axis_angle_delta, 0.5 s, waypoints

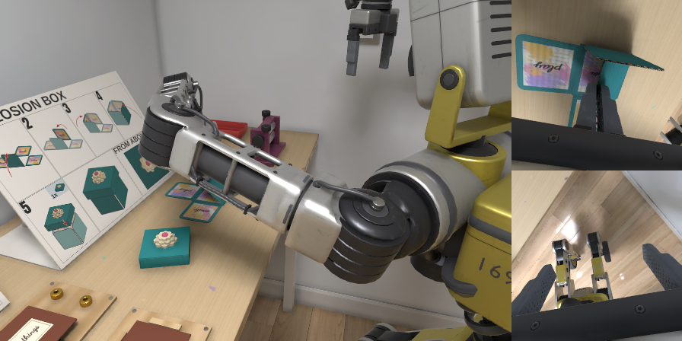R 358 -187 291, 0 0 -100, 0 -100 0, 110. L 532 160 56, -17 -13 -98, -80 -56 21, 4. Base. Camera -167 557 462, 70 -55 -45, -62 -78 0

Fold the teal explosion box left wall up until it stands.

right position: 0.0 0.0 0.0
left position: 0.3 0.2 -0.9; rotation: 0.60 -0.80 -0.05 8.4; gripper: 1.1
base: 0.0 0.0 0.0
